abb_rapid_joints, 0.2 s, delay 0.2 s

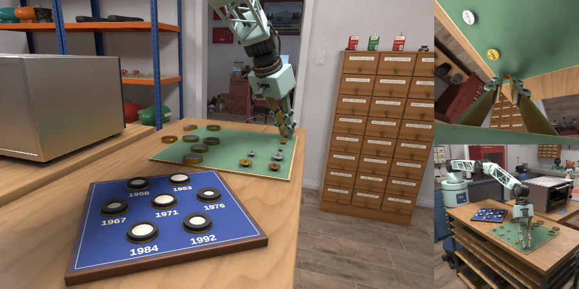R joints 5 81 26 -19 47 -142, 1278 -193 904, 42 -27 -87, 54 84 0, 21. Torso joints 219. Base. Camera 291 -255 1155, 90 29 -31, 32 -95 2
MoveAbsJ [5.2,81.5,26.5,-19.0,46.5,-142.3], vmax, fine, tool0;
g_MoveTo 21.3;
Set_torso [219.1];
Set_base [0.0,0.0,0.0];

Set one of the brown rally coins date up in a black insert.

MoveAbsJ [5.0,78.4,31.0,-19.6,45.5,-141.0], vmax, fine, tool0;
g_MoveTo 14.7;
